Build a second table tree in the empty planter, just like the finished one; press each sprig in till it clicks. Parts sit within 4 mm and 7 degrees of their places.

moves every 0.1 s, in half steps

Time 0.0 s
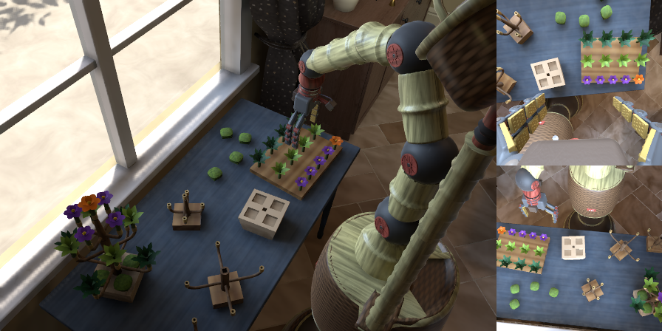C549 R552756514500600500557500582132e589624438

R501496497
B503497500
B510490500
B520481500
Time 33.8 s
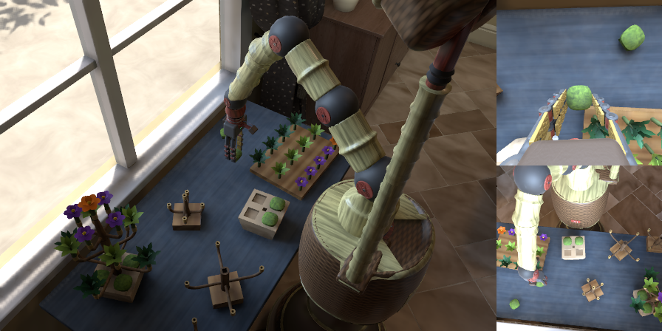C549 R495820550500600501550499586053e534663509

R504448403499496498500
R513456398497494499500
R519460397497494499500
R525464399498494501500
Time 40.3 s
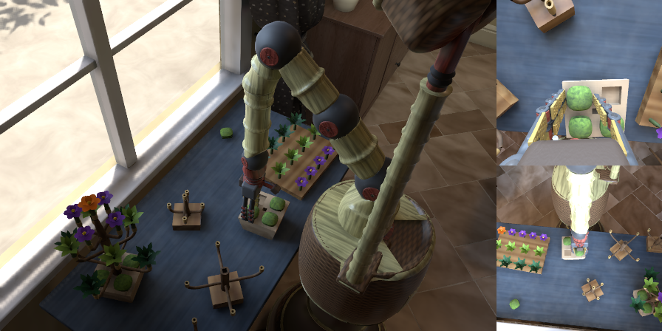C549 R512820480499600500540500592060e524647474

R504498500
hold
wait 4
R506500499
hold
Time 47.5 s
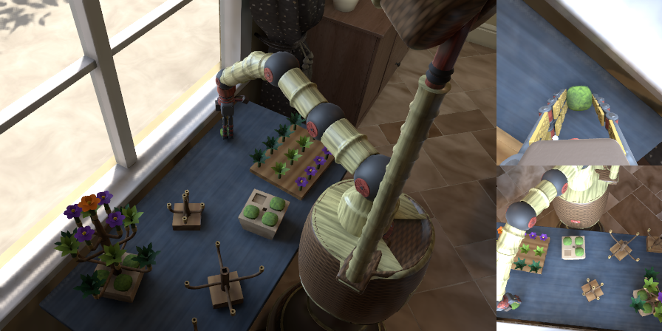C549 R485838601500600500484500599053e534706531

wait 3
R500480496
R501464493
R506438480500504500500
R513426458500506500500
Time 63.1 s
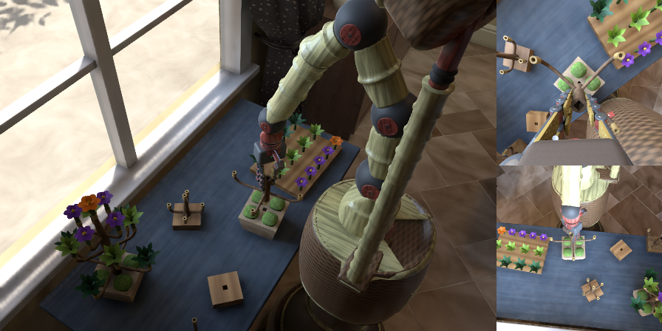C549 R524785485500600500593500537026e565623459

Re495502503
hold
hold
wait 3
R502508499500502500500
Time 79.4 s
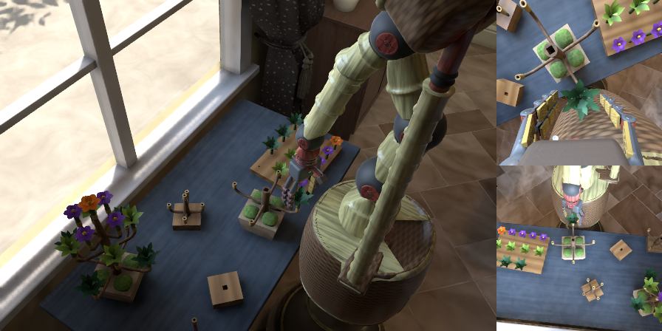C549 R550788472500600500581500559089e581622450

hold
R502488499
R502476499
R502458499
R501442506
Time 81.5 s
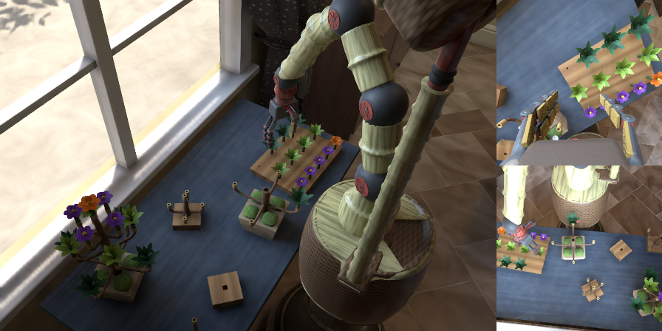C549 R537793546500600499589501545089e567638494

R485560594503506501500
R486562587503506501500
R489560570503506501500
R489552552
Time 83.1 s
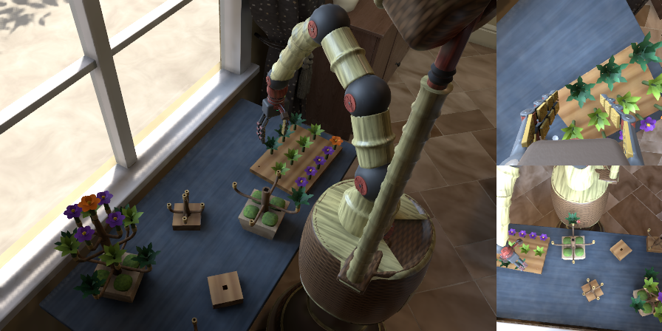C549 R533812569500600500591500541089e560657514

hold
hold
hold
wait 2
R502510499
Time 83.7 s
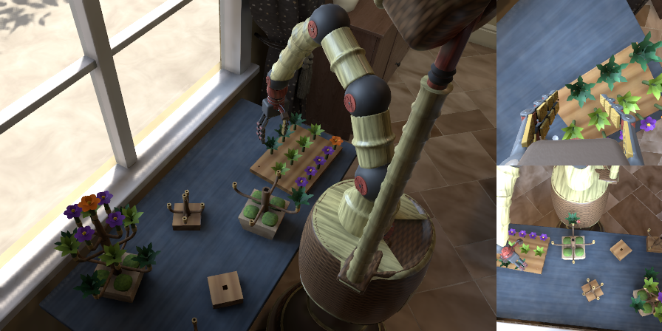C549 R533812569500600500591500541089e560657514

R502526499
R501544497
R501548497502500499500
R501542497
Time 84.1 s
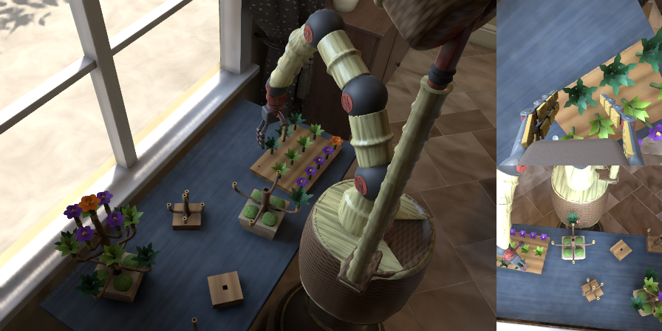C549 R533821569500600500591500541089e558663518

R501526497
R501510497
R501500497
hold
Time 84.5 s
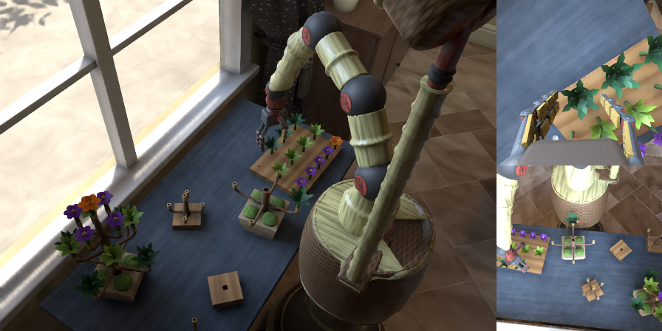C549 R533824569500600500591500541089e558666519

R501498497500500500463
hold
hold
hold
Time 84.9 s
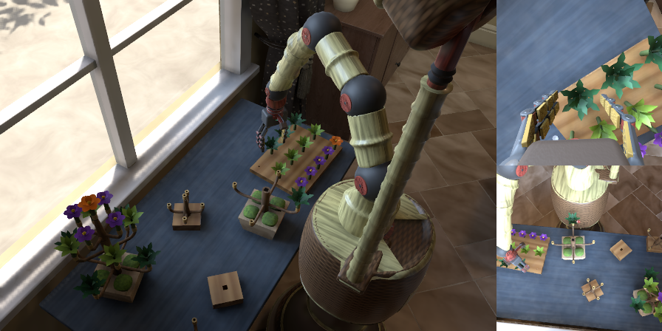C549 R533824569500600500591500541088e558666519

hold
hold
hold
hold
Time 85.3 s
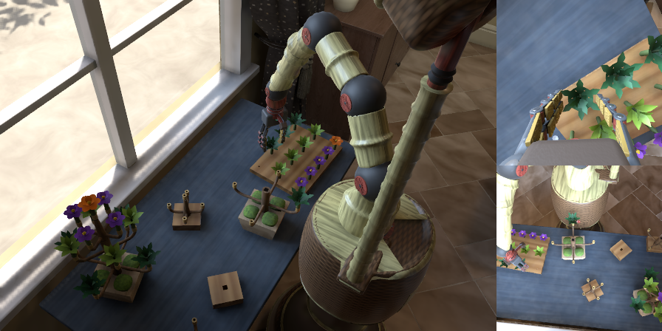C549 R533824569500600500591500541071e558666519

hold
R501496497
hold
hold
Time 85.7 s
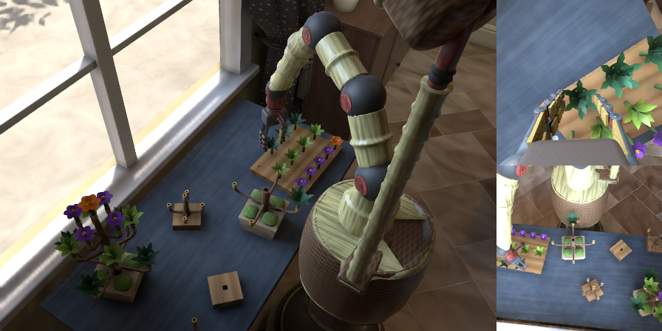C549 R533824569500600500591500541062e558666519

hold
hold
hold
hold
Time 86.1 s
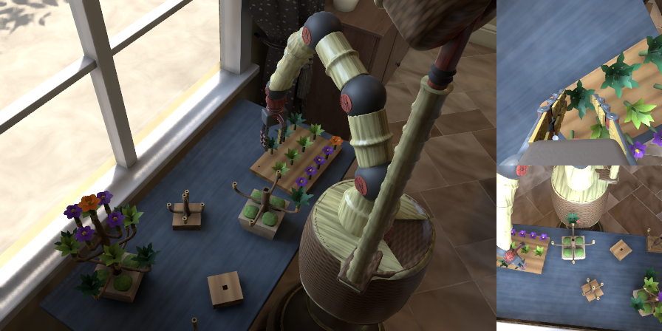C549 R533824569500600500591500541055e558665519

hold
R501490497
R501480497
R499460498
R498444496
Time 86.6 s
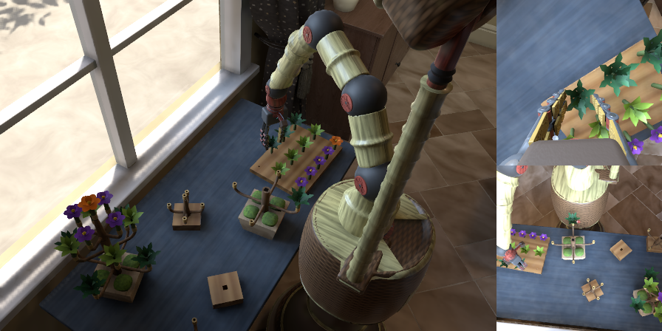C549 R533821569500600500591500541055e558663518

R492422484500498500500
R484410468500496500500
R470408448500494500500
R460420431500492500500
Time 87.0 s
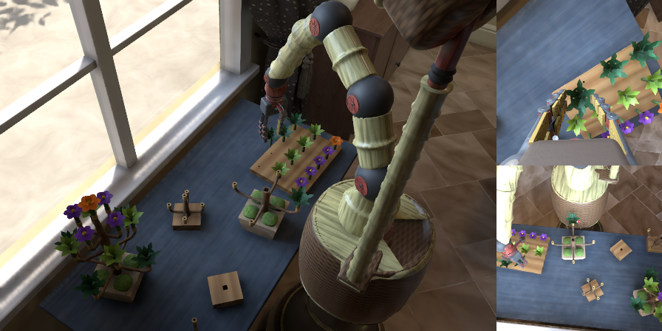C549 R530804564500600501590500543055e560651507

R453432421497492499500
R451440417497492499500
R450446415498492501500
R448448412498492501500
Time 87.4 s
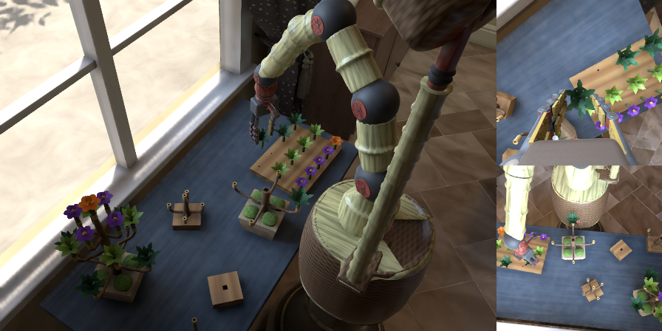C549 R520792547500600501588500548055e558641493

R449452407498490501500
R447454408498490501500
R449458407498492501500
R449460407498492501500
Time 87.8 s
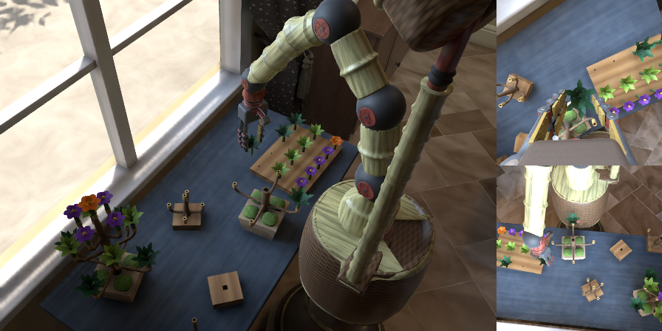C549 R509783529500600501584500554055e557634479

R451466408498492501500
R454470413498492501500
R463478423498494501500
R471484436498496501500
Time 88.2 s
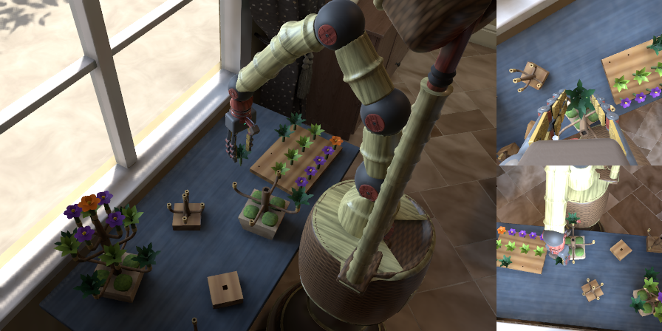C549 R500777511500600501582499558055e556630469

R482490453
R490494469
R497496484
hold
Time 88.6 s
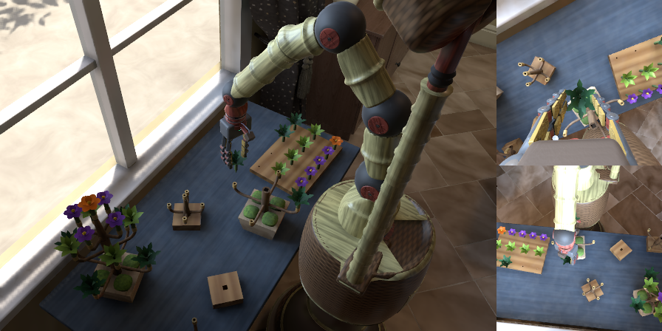C549 R497776504500600501581500558055e556629465

hold
R503498501
hold
hold
R504498503
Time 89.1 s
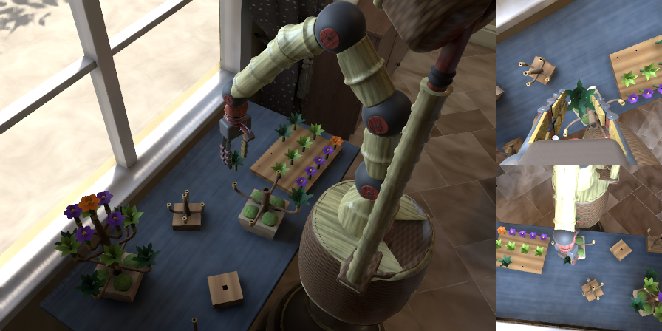C549 R497776504500600500581500558055e556629465

hold
hold
hold
R504498500
hold
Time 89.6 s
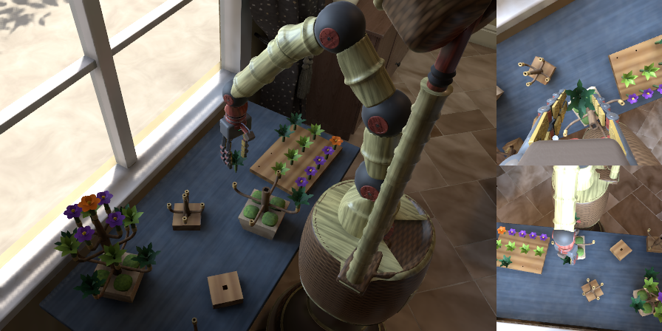C549 R497776504500600500581500558055e556629465

hold
hold
R499500489
R497504475
R494512465
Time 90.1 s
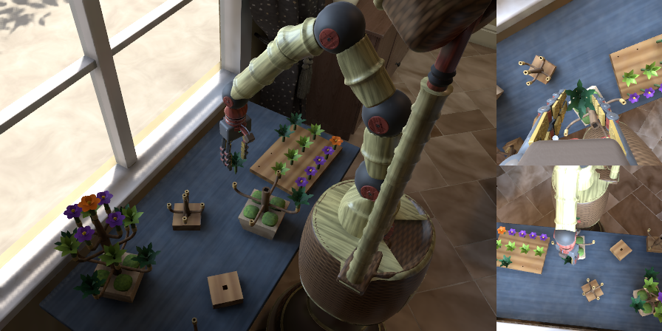C549 R496777502500600500581500558055e556629465

R494518465499498498500
R498520477
R500520491
R503518501
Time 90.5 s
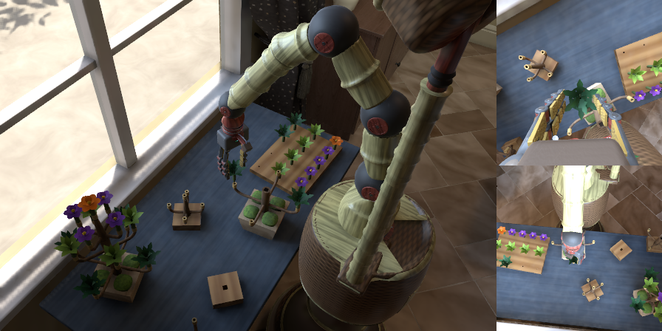C549 R495781496501600500581499559062e552631464

R503516501
R503512501
R504512498
hold
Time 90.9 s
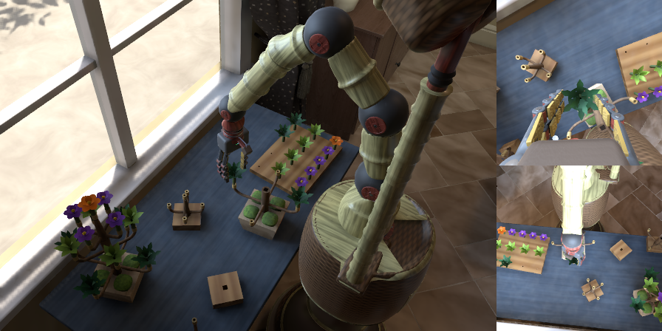C549 R495785497501600500581500559067e550632465

R503502501
hold
hold
hold
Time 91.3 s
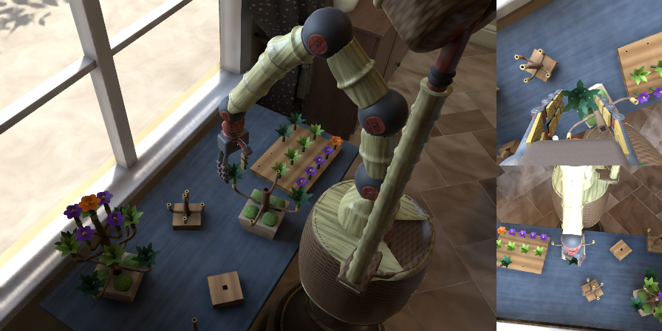C549 R495786497501600500581500559068e550633466

R497506504498500496500
R491516504497500493500
R495520503497500493500
R500516500
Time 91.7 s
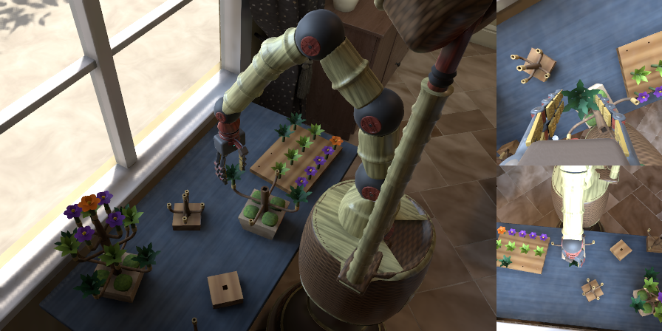C549 R494788497506600498581497559069e545635468

R507518497
R511522495
R512524497
R512524497
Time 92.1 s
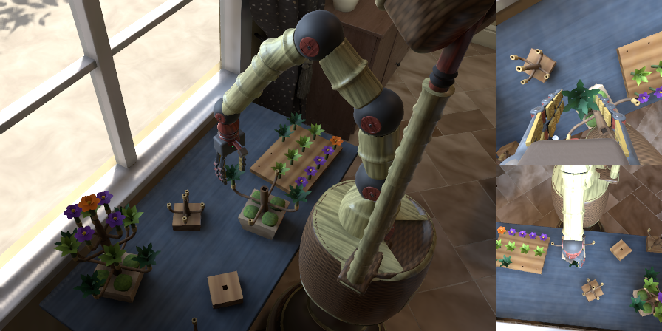C549 R494789497504600499581497559070e545636468

R511524495
hold
hold
R511514495
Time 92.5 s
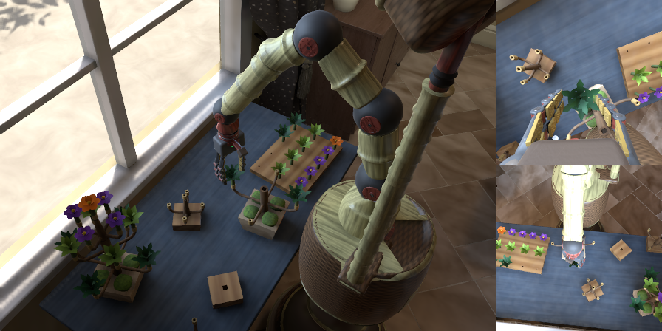C549 R493789497505600499581497559070e545636468

R510504497499500503500
R513492496501500506500
R517484494502500508519
R515484495502500508500
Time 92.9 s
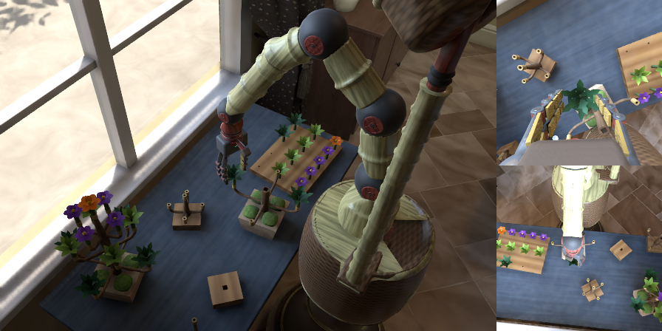C549 R495787497501600500581499559070e548634466

hold
hold
hold
hold
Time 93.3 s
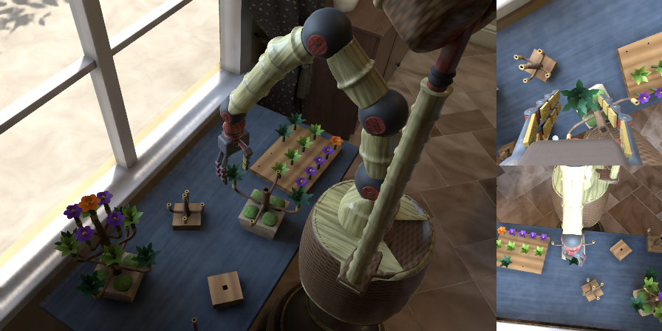C549 R495787497500600500581500559086e550633466

hold
hold
hold
hold
R502488499
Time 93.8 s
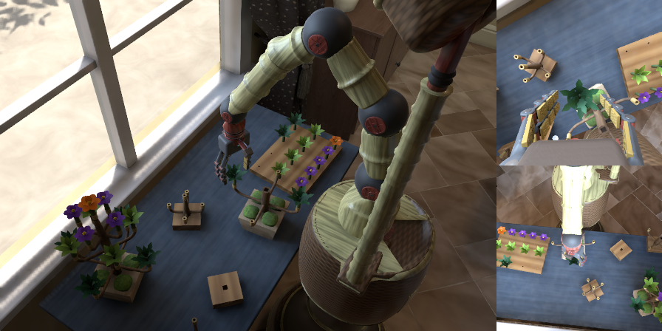C549 R496786497500600500581500559089e550633466

R502474499
R503456501
R504440505
R515426522500502500500
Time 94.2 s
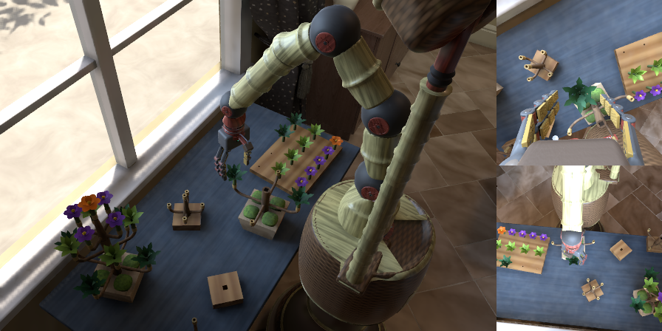C549 R496779497500600500581500559089e555629463

R528424544
R540442569500504500500
R551468587500506500500
R554496594499506498500
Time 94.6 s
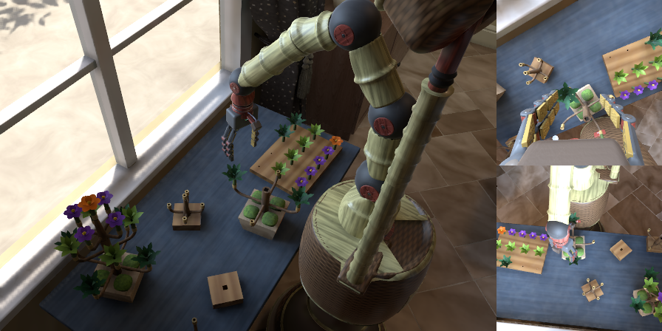C549 R503767509499600500582501557089e564626464

R555514596501506497500
R554528594502506499500
R553532592502506499500
R554536589502506499500
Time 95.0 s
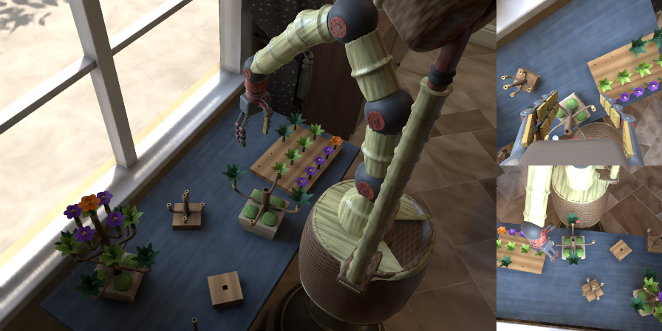C549 R513772528500600499585501553089e564629474

R553540588502506499500
R553544588502506499500
R552548588502506499500
R551548587504506498500
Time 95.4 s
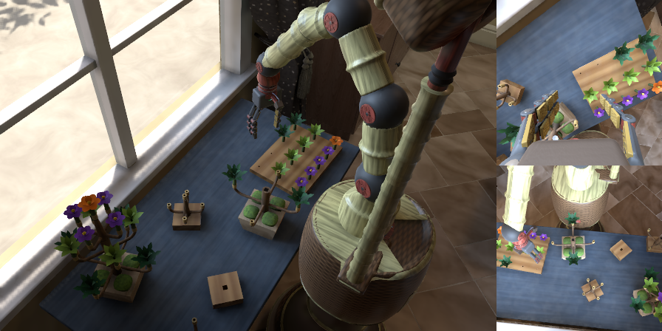C549 R524781547500600498587501550089e564635488

R550548585504508500500
R549548583503506501500
R549550583502506499500
R549554583502506499500
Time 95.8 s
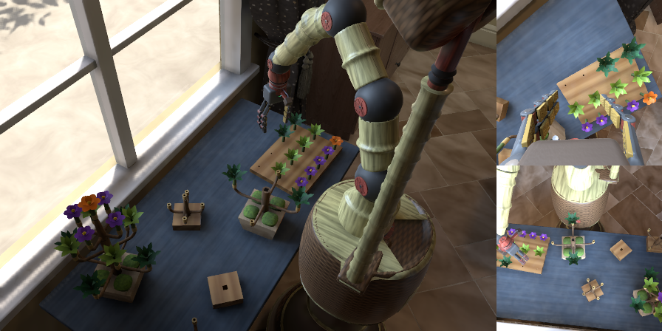C549 R534791564500600499589501545089e566644502

R548556581504506498500
R545556576504506500500
R540556569503506501500
R531554556
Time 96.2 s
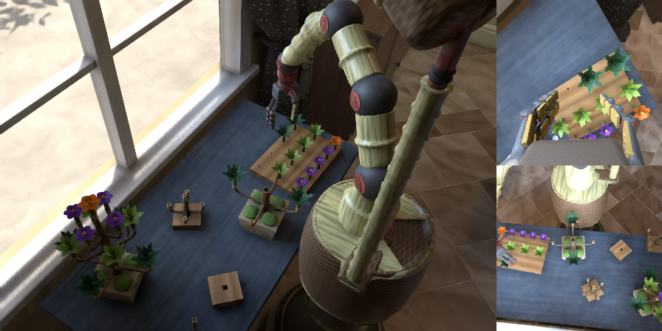C549 R543803581499600499591501541089e568655515

R524548541502502499500
R515536526
R510524515
R505510506
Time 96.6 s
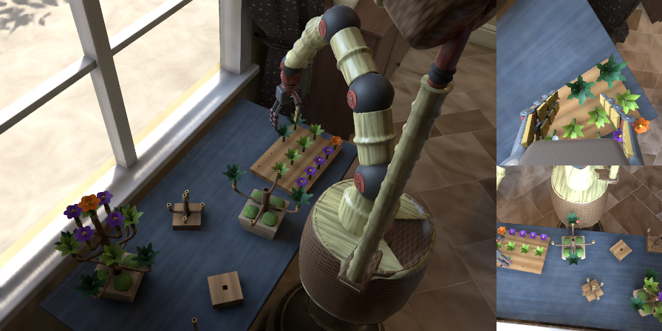C549 R547811588500600499591501540089e569663522

hold
hold
hold
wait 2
R498496496
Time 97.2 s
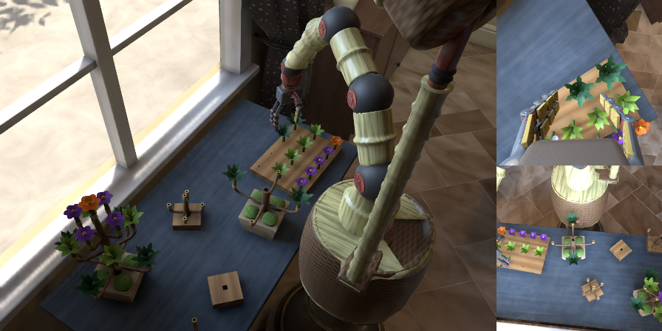C549 R547812588500600500591500541089e569663522

R497496495
hold
hold
hold
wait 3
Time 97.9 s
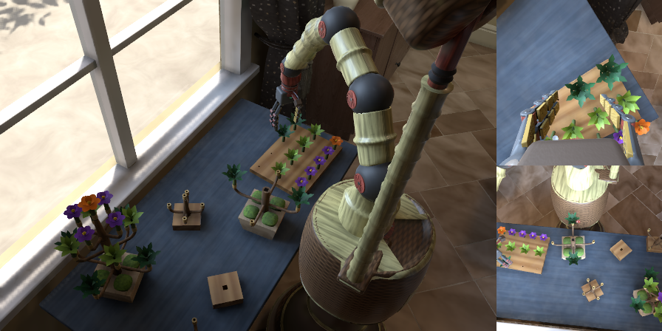C549 R547812588500600500591500541089e569663522

R501510497
R499526498
R501544497
R500550500502500499500
